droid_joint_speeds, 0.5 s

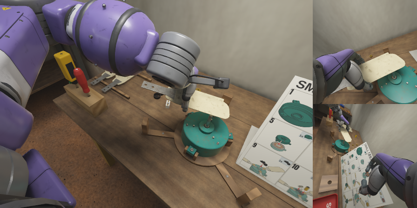R joints 100 75 -41 99 108 -89 -26, 463 -332 322, 0 0 -100, 61 79 0, 16, tips 17 25 106, 17 69 108, 6 44 74, -10 40 66. L joints 126 57 -102 137 48 -88 106, 464 177 179, 11 -5 -99, -93 -37 -8, 62, tips 15 -8 124, 21 -88 125, 4 -83 125, -13 -81 122. Torso joints 411. Base. Head 38 47. Camera 156 50 492, 54 43 -73, 62 -78 0

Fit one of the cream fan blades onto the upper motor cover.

[0.00, 0.00, 0.00, 0.00, 0.00, 0.00, 0.00, 0.83, 0.000, 0.000, 0.000, 0.000, 0.000, 0.000, 0.000, 0.000, 0.000, 0.000, 0.000, 0.000, 0.05, -0.33, 0.15, 0.08, 0.15, 0.16, -0.23, 0.51, 0.003, 0.000, -0.001, 0.000, 0.000, 0.000, 0.000, 0.000, 0.000, 0.000, 0.002, 0.000, -0.001, 0.000, 0.000, 0.000, 0.00, 0.00]
